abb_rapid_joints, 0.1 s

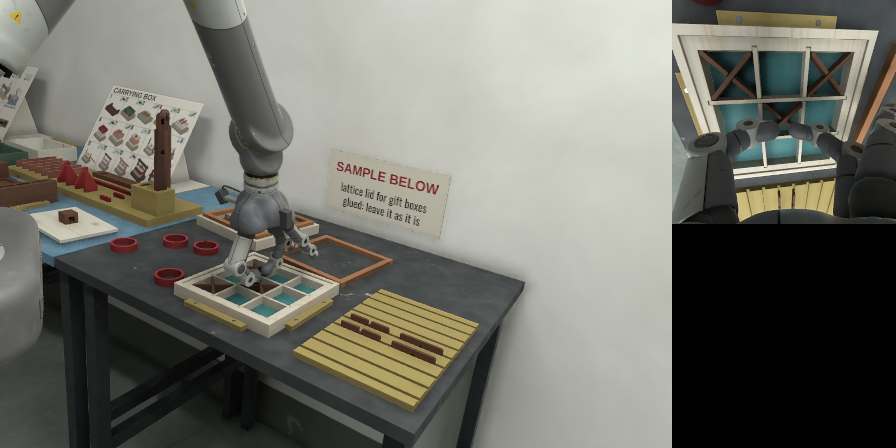R joints -19 30 5 118 -9 29 -10, 517 206 38, 10 8 -99, 89 44 12, 11, tips 0 -18 157, 30 121 160, 0 16 160, -30 122 159. Torso joints 701. Camera 175 -613 447, 49 81 -31, 87 -48 11
MoveAbsJ [-18.6,29.6,5.3,118.4,-9.0,29.1,-9.6], vmax, fine, tool0;
g_MoveTo 10.8;
Set_thumb [0.0,-17.9,157.4];
Set_index [30.3,121.3,160.2];
Set_middle [0.0,16.3,160.2];
Set_ring [-30.3,122.0,159.4];
Set_torso [701.2];

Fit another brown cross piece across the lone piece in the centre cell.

MoveAbsJ [-10.7,31.0,13.6,116.7,-15.2,32.5,-31.5], vmax, fine, tool0;
g_MoveTo 11.4;
Set_thumb [0.0,-18.0,157.5];
Set_index [30.3,123.9,158.0];
Set_middle [0.0,16.5,160.1];
Set_ring [-30.3,124.0,157.3];
